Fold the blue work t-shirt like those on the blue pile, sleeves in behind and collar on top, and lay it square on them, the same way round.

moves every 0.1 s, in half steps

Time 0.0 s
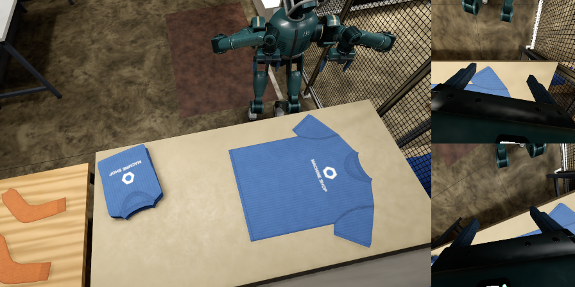C563 R557745483500600499600500496110e497725512 L644744476500600499600500496110e708723500

hold
B502498501
B507494504
B514489508
B522483512
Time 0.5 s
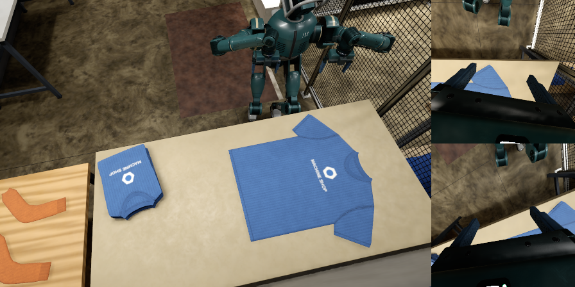C563 R555745478500600499600500497110e495725508 L643744473500600499600500497110e706723498

B529477515
B534473518
B538470521
B542467523
B545465524
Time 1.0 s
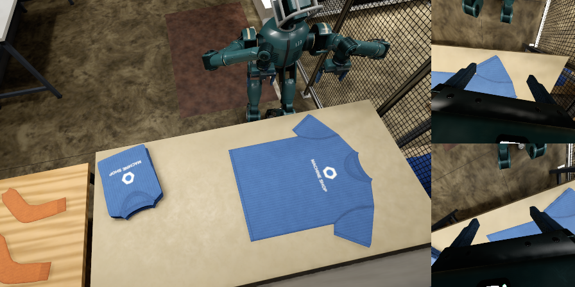C563 R546745455500600499600500504110e485725483 L634744456500600499600500505110e696723487

B546464524
B545465524
B543466524
B541468522
B538471520
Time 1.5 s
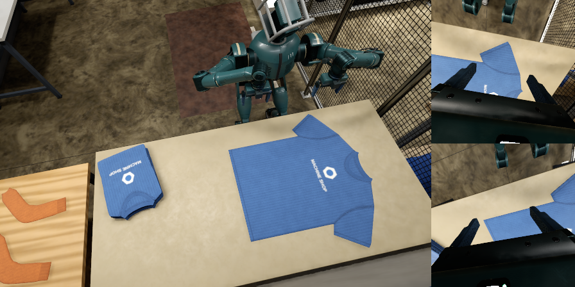C563 R538745428500600499599500513110e474725449 L625744436500600499599500513110e684723472

B533475517
B526479515
B520484511
B513490507
B506495503
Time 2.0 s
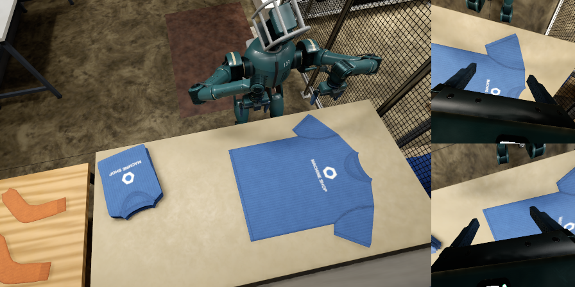C563 R535745413500600500599500517110e470725430 L622744425500600500598500517110e679723463

hold
hold
hold
hold
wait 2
R500492500e500492500 L500492500e500492500
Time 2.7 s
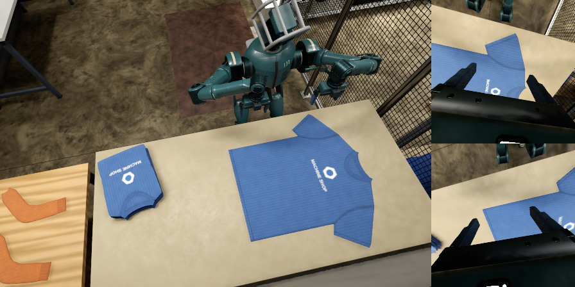C563 R535745414500600499599500517110e470725430 L622744426500600499598500517110e678723463

R500478500e500478500 L500478500e500478500
R500462500e500464500 L500462500e500464500
R500452500e502456499 L500452500e497454499
R500446500e503452501 L500446500e497452499
R500452500e503454501 L500452500e497456499
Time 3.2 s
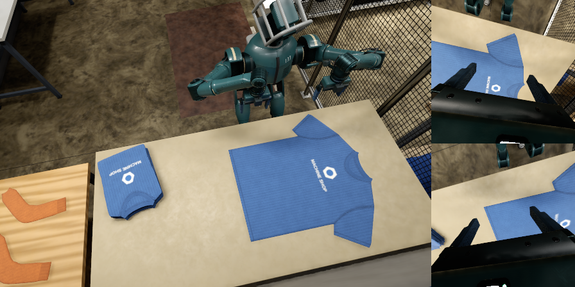C563 R535734414500600499599500517110e470715430 L622734426500600499598500517110e678713463

R500460500e500460500 L500458500e500460500
R500460500e500460500 L500460500e500460500
R500460500e500458500 L500460500e500458500
R500462500e500460500 L498462501e500460500
R500464500e500462500 L500464500e500462500
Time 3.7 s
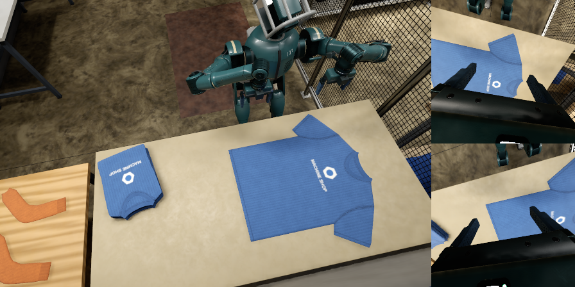C563 R535723414500600499598500517110e470704430 L622723426500600499598500517110e678703463

R500472500e497466499 L500472500e503466501
R500486500e497478499 L500486500e504478499
hold
hold
R500498500
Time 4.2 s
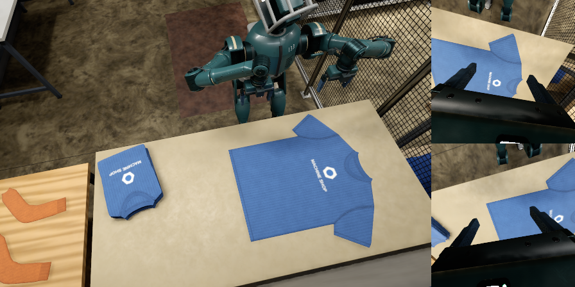C563 R535720414500600499599500517110e469700430 L622719426500600499598500517110e678698463

hold
R500498500500500500496 L500498500500500500496
R499502498500504500500 L502502499500498500500
R499504498501508502495e497492507 L503504498502496499494e502492506
R498506497501516502500e493484512 L503506498e502488511
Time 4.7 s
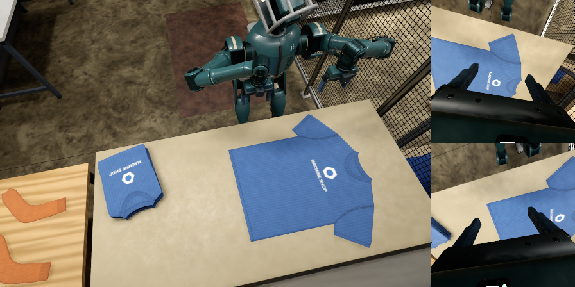C563 R535720414500600500599500514101e469699430 L622720426500600500598500519101e678697463

R498504497500522500496e491478515 L503504498500496500496e503490512
R497506495500530500500e490478518 L503506498500496500500e505492511
R498508494500534500496e490476518 L505508497500494500496e505494511
R497510492500536500500e490476518 L507510496500494500500e507494510
R497512492500538500496e490478518 L508512495500492500496e507494510
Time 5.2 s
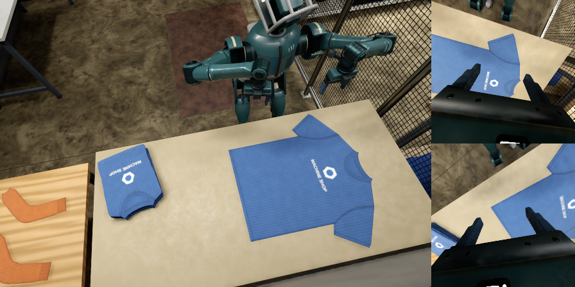C563 R534722412500600500599500487093e467693435 L623721425500600500597500523093e679695466

R496512493500538500500e494488513 L507512493500492500500e505494511
R496512493500538500496e495496508 L507514493500492500496e505496511
R496514491500536500500 L508514495500492500500e507496510
R496516491500536500496 L508514495498490501495e507496510
R495518489500538500500 L510516493500490500500e505500508
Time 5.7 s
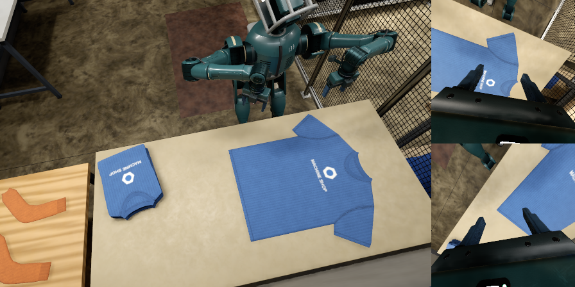C563 R533726410500600501589500454081e466691437 L626725423500600500595500531080e681694469

R495518489500538500496 L511518491500490500496
R494518487498538501500 L512520490500488500500
R494520487498536501495 L513520491500486500496
R494522487500536500500 L513522491500486500500
R494522487500536500496 L512522490500486500496
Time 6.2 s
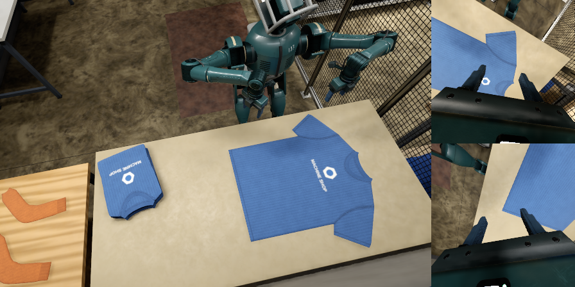C563 R532731407500600500568500427072e465693437 L629730421500600500591500541072e682696470

R493524486500538500500 L512524490500486500500
R493524486500538500496 L515524490500486500496
R495524484500536500500e497500502 L515524490500486500500
R495524484498536501496 L514524488500486500496
R495524484498536501500 L514524488500484500500
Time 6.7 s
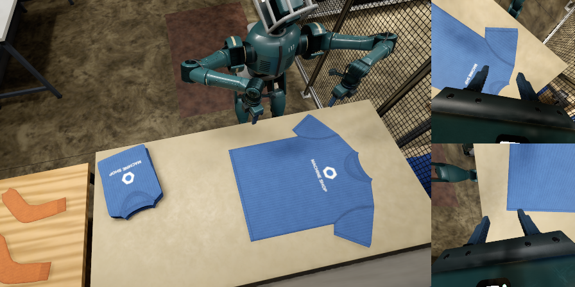C563 R530738403500600500539500408060e464694437 L633737418500600500585500553060e684699470

R492524484500536500500 L514524488500484500500
R492524484500538500500 L515524490500486500500
R493524486500538500500 L515526490499486498500
R493524486500536500500 L515524490499484498500
R493524486500536500500 L514524488500484500500
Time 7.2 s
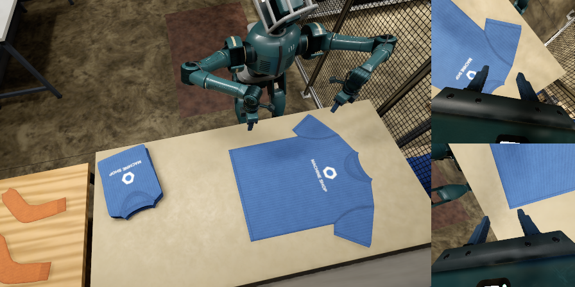C563 R528744398500600501506501400060e464696436 L637743415500600500576500564060e686702471

R493524486498538501500 L516524487500486500500
R495524484498538501500e500500500 L515524490500486500500
R495524484500536500500 L515524490500484500500
R493524486500536500500 L514524488500484500500
R492526484500538500500 L514524488500486500500
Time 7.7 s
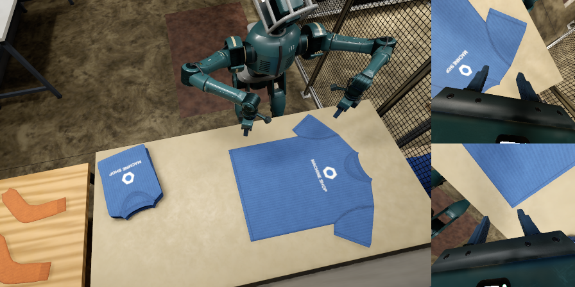C563 R526751394500600501471500404060e464697435 L641750412500600500567500575060e687705471

R492524484500538500500 L515526490500486500500
R493524486498536501500 L515526490500484500500e504506502
R495524484498536501500 L514524488498484501500e502500503
R495524484500538500500 L514522488500486500500e501502502
R493524486500538500500 L514524488500486500500e502510499
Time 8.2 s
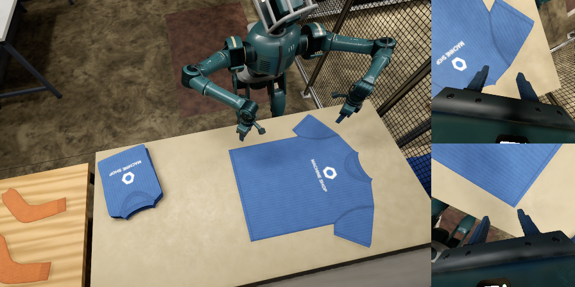C563 R525757390500600501440500420060e464699434 L645756409500600500556500583060e687707471

R493524486498536501500 L514524488500486500500
R493524486498536501500 L517524489499484498500
R495524484500538500500 L517524489499484498500
R492526484500538500500 L514526488500484500500
R492524484500536500500e503498498 L514526488500486500500
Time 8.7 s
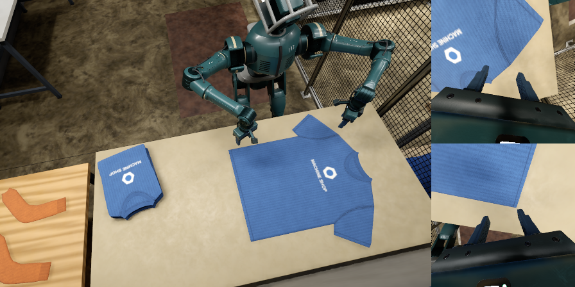C563 R523764386500600500416500445060e465701433 L649763406500600500543500590060e688710471

R493524486500536500500e503498498 L514524488500486500500
R495524484498536501500 L515524490500486500500
R493526486498538501500 L515526490500484500500
R493524486500538500500 L514524488500484500500
R493524486500538500500 L514522488500486500500
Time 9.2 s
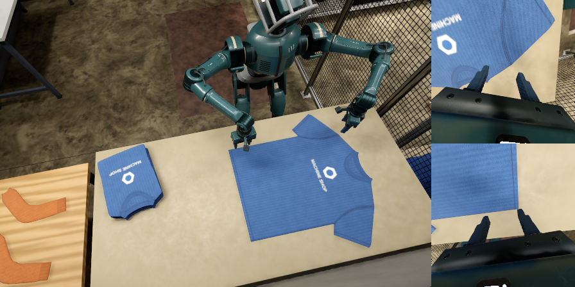C563 R521770382500600500403500477060e466702431 L653770403500600500531500595060e688712470

R495524484500536500500 L515524490500486500500
R494524483500536500500 L515526490500486500500
R493524486498538501500 L514526488500484500500
R493524486498538501500 L514524488499484498500
R493524486500536500500 L515524490499484498500
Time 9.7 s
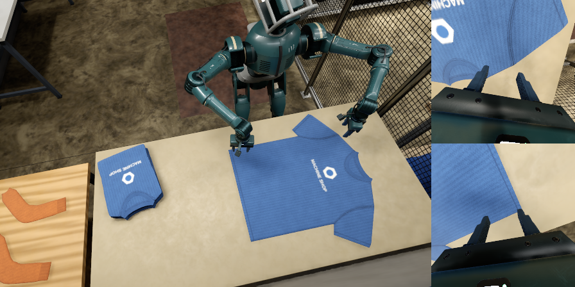C563 R519777378500600500401500511060e468705429 L656776400500600500517500599060e688715468

R492524484500536500500 L515524490498486501500
R493524486500538500500 L514524488500486500500
R496524486498538501500 L514524488500486500500
R496522486498536501500e510502493 L512522490500486500500
R494520487500536500500e510500493 L513522491500488500500
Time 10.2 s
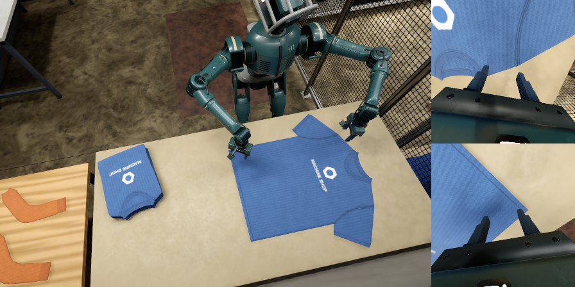C563 R518783374500600500410500544060e470707427 L660783398500600500504500600060e687718467

R494518487499536498500 L512520492500488500500
R494520487500538500500e502512496 L512518492500488500500
R495518489500538500500e499522496 L510518493500490500500
R496516491498536501500e499520496 L509516492500490500500
R495516492498536501500 L509514492499490498500
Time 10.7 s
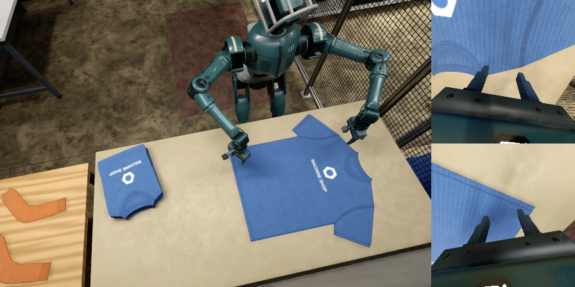C563 R516788371500600500430500572060e471710426 L663788396500600500494500600060e686720466

R496514491500538500500 L510514493499492498500
R496514491500538500500 L508514495500492500500
R497512492500536500500 L508512495500492500500
R497510495500536500500 L507510496500494500500
R497508495500536500500 L505510497500494500500
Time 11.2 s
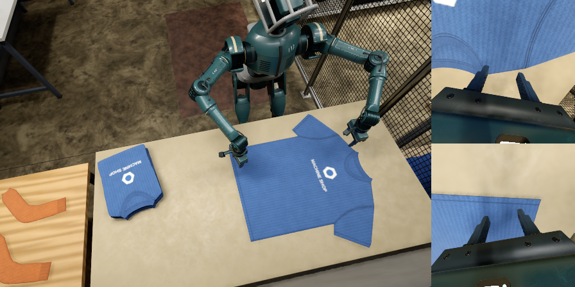C563 R515791368500600500459500591060e472712425 L665791394500600500487500599060e686721465

R498508494500534500500 L505508497500494500500
R498508494500528500500 L504508495500496500500
R498506497500520500500 L502506496500496500500
R498504497498514501500 L503506498
R499504498
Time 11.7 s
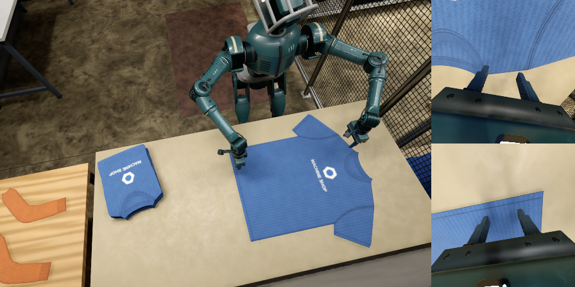C563 R515793367500600500481500598060e473713424 L666793393500600500482500598060e685722464

R500502500500502500500
R500500500
hold
R500500500
R500506500 L500506500
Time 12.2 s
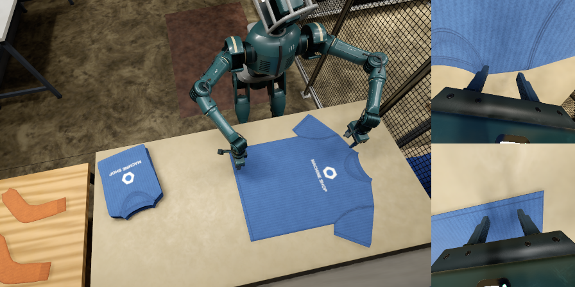C563 R515793367500600500482500598060e473713424 L667793393500600500483500598060e685722464

R500516500 L498516501
R500524500 L498526501
R501530502 L498532501498498501500
R501534502 L498534501
R500534500 L499534503
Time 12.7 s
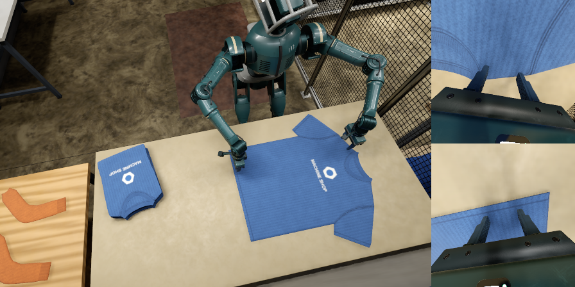C563 R515800367500600500482500598060e474716423 L666801394500600500482500598060e685725464

R500528500 L500528500
R500522500 L499522503e498502497
L501512502
R498504501 L500502500
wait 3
R500502500 L500502500
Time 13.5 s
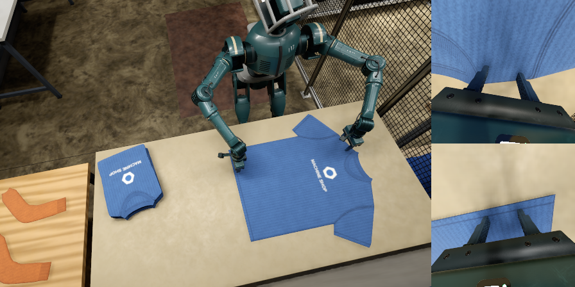C563 R515804367500600500482500598060e474718422 L666804394500600500482500598060e685726463

R500504500 L500506500
R500508500 L500508500
R502508499 L500508500
R500508500 L500506500
L500508500
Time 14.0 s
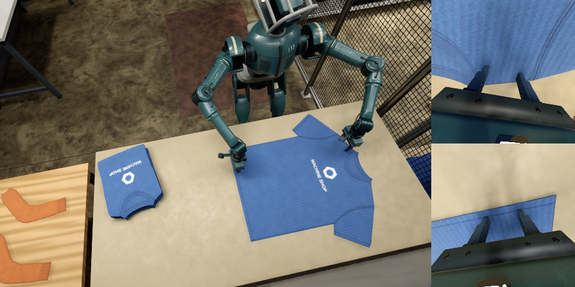C563 R515805367500600500482500598060e475719422 L666806394500600499482500598060e684727463

L500508500
L500508500
L500510500
hold
L500508500
R500508500
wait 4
R500508500501500502492 L500508500503500501492
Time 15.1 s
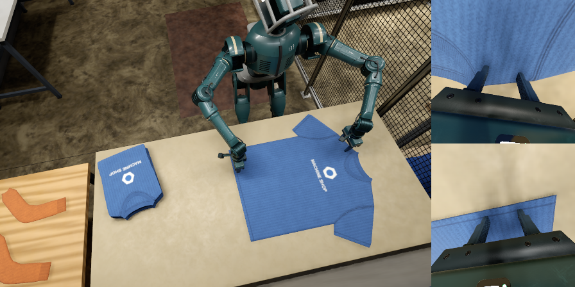C563 R515805367500600500482500598060e475719422 L666806394500600499482501598060e684727463

hold
hold
hold
R499508503502500499497 L499508503500500500496
hold
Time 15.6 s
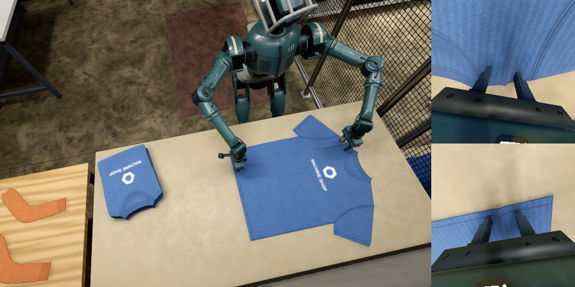C563 R515805367500600500482501598049e475719422 L666806394500600499482501598049e684727463

hold
R499508503501500502500 L501510502
R499508503501500502493 L501508502503500501495
hold
hold
L499510503
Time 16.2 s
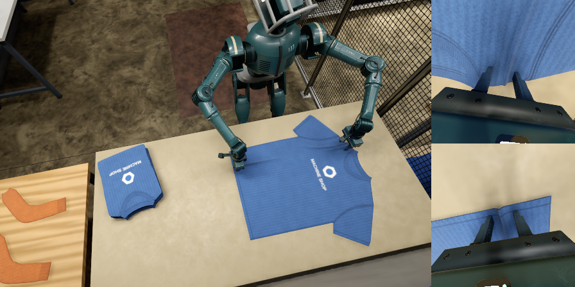C563 R515805367500600499482501598043e475719422 L666806393499600499482501598044e684727463

R498508501500500500496 L501510502502500499494
hold
hold
R498508501503500501500
R498508501503500501494 L501508504502500499495
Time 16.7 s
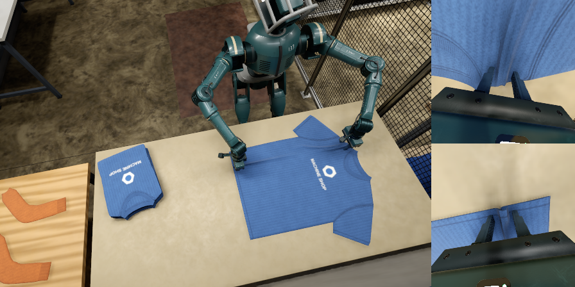C563 R515805367500600499482501598039e475719422 L666806393500600499482501598038e684727463

hold
hold
L501510502
R498508501501500502495 L501510502503500501495
hold
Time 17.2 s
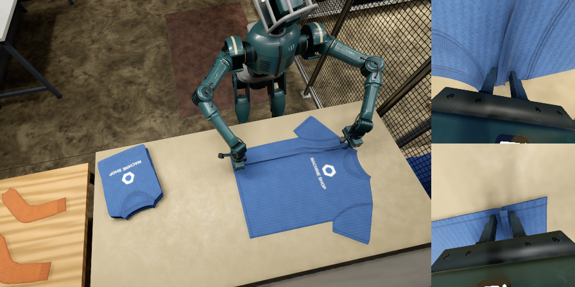C563 R515805367500600500482500598029e475719422 L666806393500600499482501598029e684727463

L501508502
hold
R499508503500500500494 L499510503502500499495
hold
R498508501
L501508502
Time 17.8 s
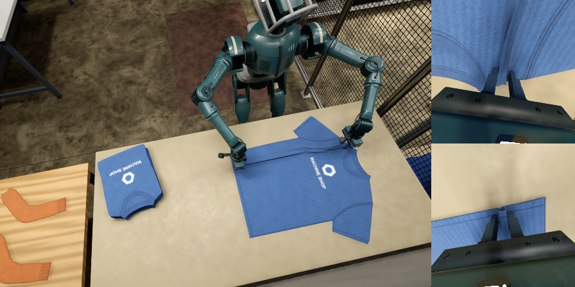C563 R515805367500600499482501598023e475719422 L666806393500600499481501598024e684727463

R500508500503500501496 L501508502501500502494
hold
hold
L501510504
R499508503500500500493 L501510504502500499495
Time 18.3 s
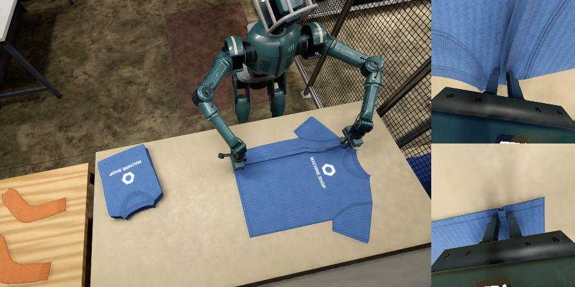C563 R515805367500600500482500598019e475719422 L666806393499600499482501598018e684727463

hold
L501508502
hold
R498510501501500502496 L501510502503500501495
R498508501
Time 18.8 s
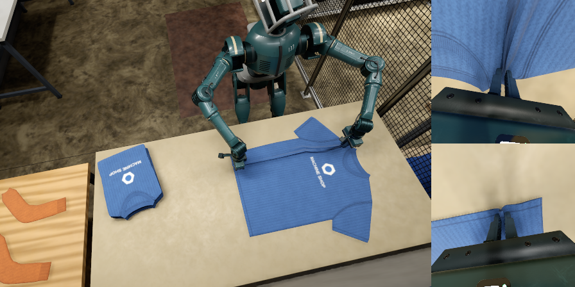C563 R515805367500600499482501598009e475719422 L666806393499600499481501598009e684727463

hold
L499508503
R498508501502500499497 L499508503502500499497
hold
R498508501501500502503
R498510501501500502500
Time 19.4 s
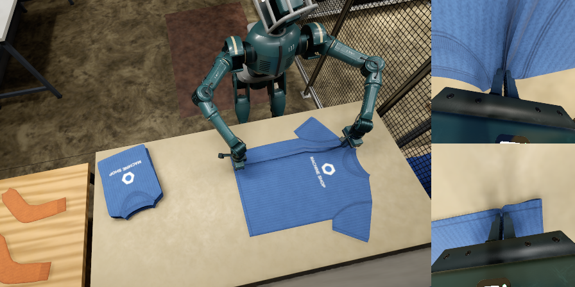C563 R515805367500600500482500598006e475719422 L666806393500600499481501598006e684727463

R498508501501500502495
L501510502500500500490
hold
hold
hold
L501508502
R498510501
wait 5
